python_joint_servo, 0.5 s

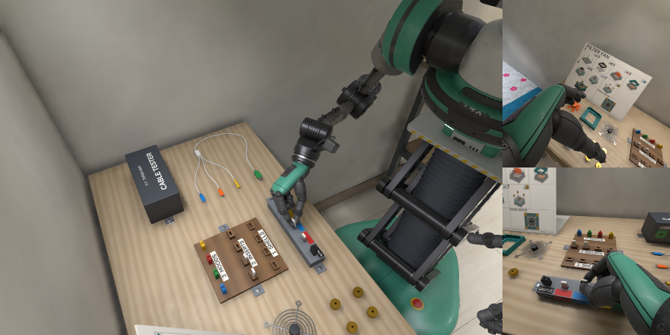R joints -1 23 -7 126 24 -62 51, 477 -147 43, 20 57 -80, 95 -32 1, 0, tips 17 47 121, 16 57 126, 6 45 63, -10 43 56, -22 42 51. L joints 21 33 6 143 36 -90 85, 471 193 283, 45 -66 -60, -81 -59 4, 96, tips 15 12 123, 21 -106 124, 4 -106 125, -13 -107 122, -28 -104 102. Torso joints 241. Base. Camera 847 171 737, -42 -55 -73, -78 63 -2
right.servo_j([-0.012, 0.407, -0.118, 2.197, 0.411, -1.076, 0.896])
right.gripper.move(0.000)
right.move_thumb(0.017, 0.047, 0.121)
right.move_index(0.016, 0.057, 0.126)
right.move_middle(0.006, 0.045, 0.063)
right.move_ring(-0.010, 0.043, 0.056)
right.move_little(-0.022, 0.042, 0.051)
left.servo_j([0.361, 0.578, 0.105, 2.503, 0.636, -1.567, 1.483])
left.gripper.move(0.096)
left.move_thumb(0.015, 0.012, 0.123)
left.move_index(0.021, -0.106, 0.124)
left.move_middle(0.004, -0.106, 0.125)
left.move_ring(-0.013, -0.107, 0.122)
left.move_little(-0.028, -0.104, 0.102)
torso.move(0.241)
base.move(0.000, 0.000, 0.000)

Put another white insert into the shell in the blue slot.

right.servo_j([-0.021, 0.404, -0.124, 2.180, 0.406, -1.059, 0.890])
right.move_thumb(0.021, 0.079, 0.101)
right.move_index(0.028, 0.010, 0.092)
right.move_middle(0.006, 0.045, 0.064)
right.move_ring(-0.010, 0.043, 0.057)
right.move_little(-0.021, 0.042, 0.051)
left.servo_j([0.365, 0.578, 0.101, 2.499, 0.635, -1.567, 1.483])
